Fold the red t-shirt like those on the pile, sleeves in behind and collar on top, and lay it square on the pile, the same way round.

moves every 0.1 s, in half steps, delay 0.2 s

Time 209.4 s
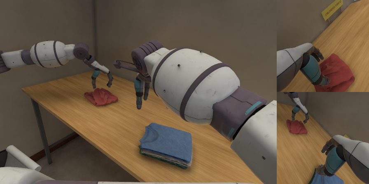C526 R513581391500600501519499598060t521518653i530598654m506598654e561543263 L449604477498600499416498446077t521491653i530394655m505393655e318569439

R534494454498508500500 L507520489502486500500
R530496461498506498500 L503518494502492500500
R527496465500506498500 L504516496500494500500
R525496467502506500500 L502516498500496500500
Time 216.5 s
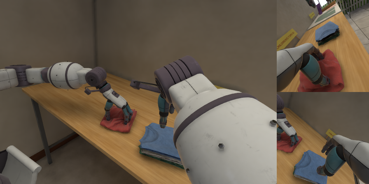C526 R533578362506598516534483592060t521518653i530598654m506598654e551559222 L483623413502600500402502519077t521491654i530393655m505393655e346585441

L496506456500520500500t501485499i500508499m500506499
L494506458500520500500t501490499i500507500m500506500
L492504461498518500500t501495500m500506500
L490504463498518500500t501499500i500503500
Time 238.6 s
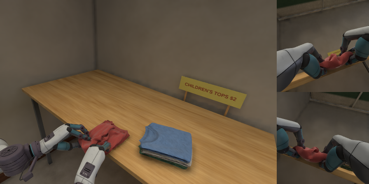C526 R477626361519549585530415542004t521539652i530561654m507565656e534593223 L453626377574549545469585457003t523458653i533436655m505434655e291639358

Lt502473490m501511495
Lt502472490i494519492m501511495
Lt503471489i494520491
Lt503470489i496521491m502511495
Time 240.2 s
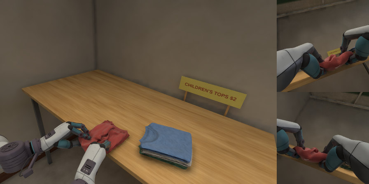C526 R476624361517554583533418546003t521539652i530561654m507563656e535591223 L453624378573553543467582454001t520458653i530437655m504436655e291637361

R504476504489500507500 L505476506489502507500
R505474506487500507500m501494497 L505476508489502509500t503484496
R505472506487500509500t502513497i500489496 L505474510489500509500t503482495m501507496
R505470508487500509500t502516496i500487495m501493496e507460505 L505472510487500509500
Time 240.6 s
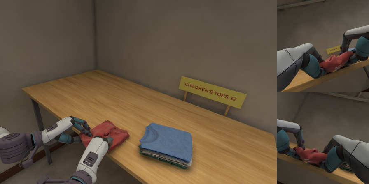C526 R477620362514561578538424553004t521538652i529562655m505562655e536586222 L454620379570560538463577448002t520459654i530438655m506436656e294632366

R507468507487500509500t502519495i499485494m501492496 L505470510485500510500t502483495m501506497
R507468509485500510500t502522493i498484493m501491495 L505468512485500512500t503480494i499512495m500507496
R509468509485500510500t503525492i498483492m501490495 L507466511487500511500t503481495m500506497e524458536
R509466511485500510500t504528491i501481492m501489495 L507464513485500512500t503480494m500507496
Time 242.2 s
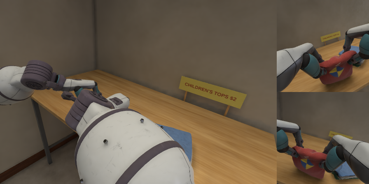C526 R487589372492590544561470573003t520537653i529559654m506561655e537550231 L463589393545590500438530427001t519459654i528438655m505437655e317599390

R515464513489516509500t504529490i500482492m501490494 L529462525489516509500t505470489i500519492m501510495e540460514
R517462508489522509500t503523493i501486494m500492496 L533464527491520509500t504469489
R517464504489526509500t503518495i501490496m500494497 L539464526493524509500t504467488i497520491m501511494
R516466502491528509500t503521494i500488495m500493496 L543466526493528509500
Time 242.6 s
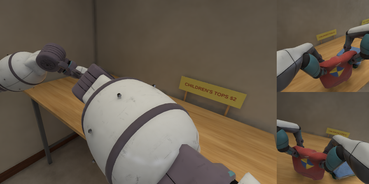C526 R490581375488592537571481568003t520537653i529559654m507561655e535542235 L469581398536592487429519433001t520460654i529438655m506437655e325591393

R514468501493532509500t504524492i499487494m501492495 L546470522493530509500
R516474498493534507500t504527491i499485493m501491494e487470529 L548474519495532509500t504470489i497518492m501510495
R514478499495532507500t504530490i499483492m501490494e486468525 L548478515497532506500t504467487i496519491
R514482497496532504500i502484493 L546482514496530504500
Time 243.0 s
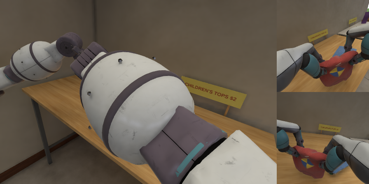C526 R493574375489593534585491552003t519536653i528558653m506561655e533537241 L477575402525594475415509449001t521460654i532439655m505437655e339584395

R512488495496530504500t505528492i502486494m500492496 L545488510498528504500t504467488
R512492495496528502500t505528491i500484493m500491495 L545492506498528504500
R512496495498526502500t505530490i499483492 L544496502498526502500
R512498495498526502500t505527491i499485493m501491495 L542496500500526502500
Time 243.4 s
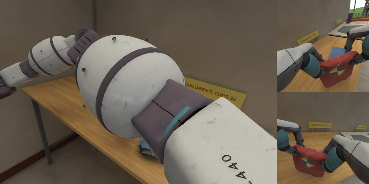C526 R496571374493594534595496531003t519537653i529559654m506561655e531532247 L487571404515594469405505469000t521459654i533438655m504438655e355578394

R512498495498526502500t504524493i499487494m501492496 L542498500500526502500
R512496495498524502500t504520494i498489495m501493496e490484517 L542498498500524502500m502510495
R511496493500524502500t503514497i499492497m501495497 L542498496500522502500
R511496493500524502500 L540498494502522502500
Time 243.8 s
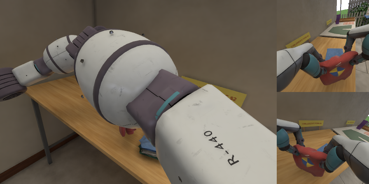C526 R499570373497594534599498512003t519537653i529560654m505561655e529531251 L496570404506594465401502489000t521458654i533438655m504438655e369574391

R511498493498522500500 L537498492502522502500
R511498493498520500500 L537498492500520502500
R511498493500520500500 L535500490500520502500
R509500493500518500500 L533498491502518500500
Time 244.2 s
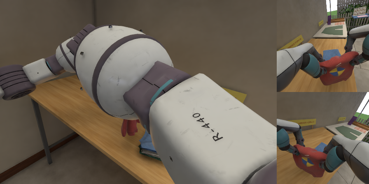C526 R502570371502594534600499495004t520536653i530560654m506561655e528529254 L504570403499594465400501506000t521458654i533438655m504439655e383569386

R510500495500518500500 L531498491502516500500
R510498495498516500500 L527498491502516502500t503471490i496518492m502508496
R508498495498514500500 L525500491502516502500t503476491i496516493m502507496
R507500493500514500500e495490507 L523500492500514500500t503478493i498515494m502506497
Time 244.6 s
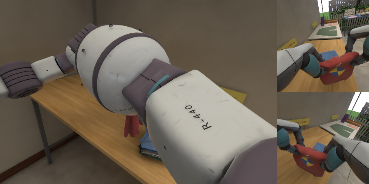C526 R504569370506594534598500482004t520536653i530560654m506561655e527529256 L510569401494594466402500519000t521458654i533438655m505439655e396562380

R506500495500512500500e494484503 L521500492500512500500t505475492i501517493m501507496
R504498496500510500500e492480503 L517498492502510500500t504472490i499519492m501508495
R502500498 L510500495t505470489i500521491m501509495
R502498500 Lt505471490i502520492
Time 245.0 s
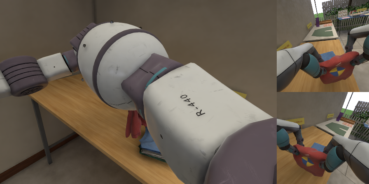C526 R506569369509594533596500473004t520536653i530560654m506561655e526527258 L515569399490594466404500529000t519458654i527437655m506439655e406555372

Lt504478493i502515494m500506497
Lt502483495i499511496m500504498
hold
hold
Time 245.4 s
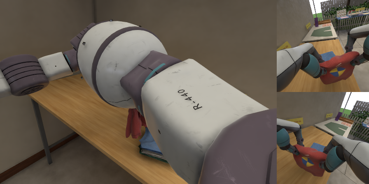C526 R506569369510594532596500471004t520536653i530560654m506561655e525525258 L516570399490594467405500530000t520459654i530438654m506439654e408553370

hold
hold
hold
hold
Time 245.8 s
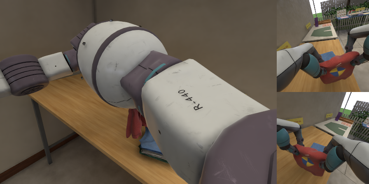C526 R506569369510594532596500471004t520536653i530560654m506561655e525525258 L516569399490594467405500530000t520459654i529438655m506439655e408553370

hold
hold
hold
hold
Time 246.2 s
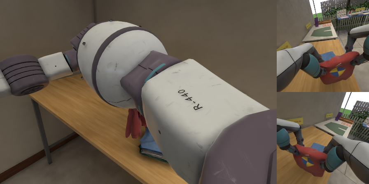C526 R506569369510594532596500471004t520536653i530560654m506561655e525525258 L516569399490594467405500530000t520459654i529438655m506439655e408553370

hold
hold
R496500500 L496500500 B501500499
R492500503 L492498503 B502500497
R488500505500498500500 L487500507500498500500 B502500496
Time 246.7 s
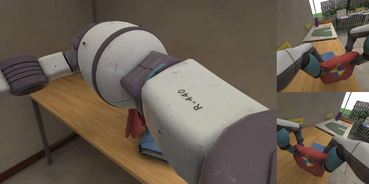C526 R506569369510594532596500471004t520536653i530560654m506561655e525525258 L516569399490594467405500530000t520459654i529438655m506439655e408553370

R485500508 L483500510 B503500494
R479500508500496500500 L475500511498496500500 B504500493
R475500511 L473500511498496500500e462516526 B505500491
R473500513500496500500 L467502515500496500500t503480494i500512495m500505497 B505500490
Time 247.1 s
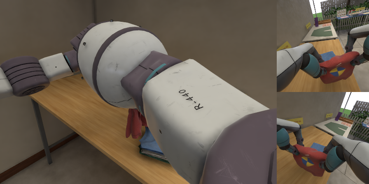C526 R506569369510594532596500471004t520536653i530560654m506561655e525525259 L516569399490594468405500530000t520459654i529438655m506439655e407556373

R469498513500494500500 L463500516500496500500t503479493i500513495 B506500488
R465500514500494500500e490494519 L457500516498494500500t503481494i499512495 B507501487
R461500516500494502500e486490523 L454500519498494500500t503478493i498514494m501506497 B508501485
R458500518500494502500e486494525 L450498521500494500500t503475492i498516494m501507497 B509500484
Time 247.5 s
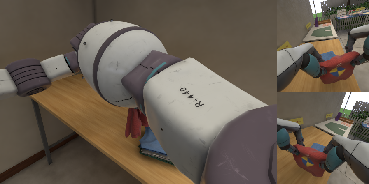C526 R506569369510594532596500471004t520536653i530560654m506561655e526525259 L515569399490594467405500530000t520458654i531437655m506439654e404560380

R456500518500494500500e485492528 L446500521500494500500t504473490i499519492m501508496 B509500483
R452500519500492500500 L446500521500492500500t504470489i499521491m501509495 B510500482
R448498519500492500500 L440500524498492500500t505468488i499522491 B511500480
R446500521500492500500 L436500526498492500500m501509495 B511500479
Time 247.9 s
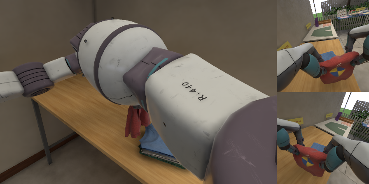C526 R506569369510594533596500471004t520536653i530560654m506561655e527523260 L515569399490594468404500529000t520458654i529437655m506439655e402565389

R446502523498490500500 L435500529498492500500 B511500479
R442500522500490500500e481492534 L432500527500492502500e433518529 B512501478
R440498522500490502500e479490534 L430498527500492502500e429512529 B512501477
R436500524500490502500e481492534 L429498529498492500500 B512500477
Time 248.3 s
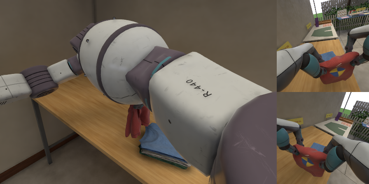C526 R506569369510594532596500471004t520536653i530560654m506561655e528523261 L515570399490594467404500529000t520458654i531438655m506439654e401571397

R438500524500490500500e480494538 L427500529498490500500 B513500477
R438500524500490500500e480494538 L427500529500490500500 B513500476
R436500526500490500500e478494540 L425500532500490500500 B513500475
R434500525500490500500e478494540 L423500530498492502500 B513500475
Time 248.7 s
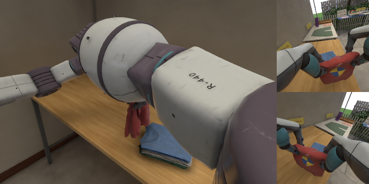C526 R505569369510594533596500472004t520536653i530560654m506561655e529521262 L515569399490594467404500529000t521458654i531438655m506439654e401575406

R434498525500490500500e478494540 L423498530498492500500 B514500475
R436498526500490502500e478494540 L425498530498490500500 B514501475
R436500526500490502500 L425500532500490502500 B513501475
R434500525500490500500 L425500532500490502500 B513500475
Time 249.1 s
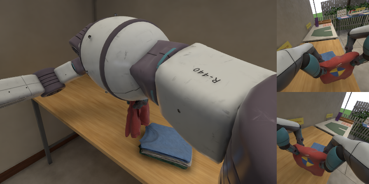C526 R505569369510594533596500472004t520536653i530560654m506561655e531520263 L515569399490594467404500529000t521458654i531438655m506439654e401578413

R436500522500490500500 L425498530498490500500 B513500476
R440500522500490500500e478494538 L426498527498492500500 B513500477
R440502524500490502500e477492536 L429500529500492500500 B512500477
R440500524500490502500 L431500529500492502500 B512500477
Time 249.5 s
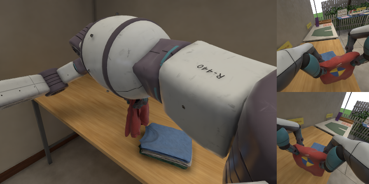C526 R505569370510594533596500471004t520536653i530560654m506561655e532519264 L515569400490594467404500529000t521458654i531438655m506439654e402581419

R442498522500492500500 L434498527500492502500 B511500478
R446498521500492500500 L438498524500492500500 B511501479
R448500521500492500500 L438500524498492500500 B511501480
R450500521500492500500 L440500524498492500500 B511500481
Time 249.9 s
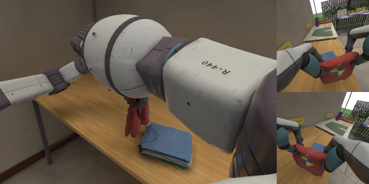C526 R505569370509594533596500472004t520536653i530560654m506561655e533518264 L515569400490594468404500529000t521458654i531438655m506439654e402581424

R454500519500492500500e481490528 L446500523500494502500e435490509 B510500482
R457500514500492502500 L450498519500494502500 B509500484
R459498514500494502500 L451498517500494500500t504469488i498520491 B508500485
R461500514498494500500 L455500516500494500500t503475491i498516493m500507496 B507500486
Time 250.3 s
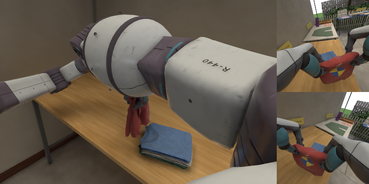C526 R505569370510594533596500472004t520536653i530560654m506561655e534517265 L515570400490594467404500529000t521458654i531438655m506439654e401581428

R467500513 L461500516t503474491 B507500487
R471500513500496500500 L467500513498496500500t503481494i500512495m501505497 B506500488
R477500510500496500500 L471500513500496500500 B505500490
R479500506500496500500 L475500511t503483495i500512496m501504498 B504501492
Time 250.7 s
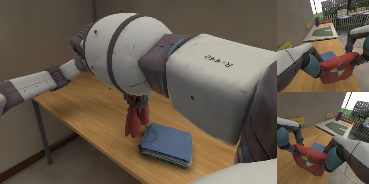C526 R505569370509594532596500471004t520536653i530560654m506561655e535517266 L514569400490594467404500529000t520458654i529437655m505439654e400579430

R480498506 L479496508500498500500 B504501493
R485500508500498500500 L485498508 B503500495
R492500505 L490500505 B502500497
R496500500 L494500503 B501500498
